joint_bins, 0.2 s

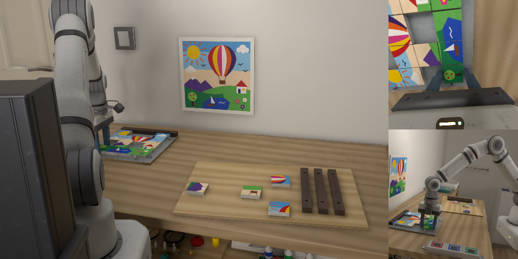R joints -12 41 92 0 47 117, 634 125 26, 0 0 -100, -97 25 0, 53. Torso joints 428. Base. Camera -669 -313 561, 94 9 -34, 8 -100 -4

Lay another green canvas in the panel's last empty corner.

128 128 128 128 128 128 144 128 128 128 128
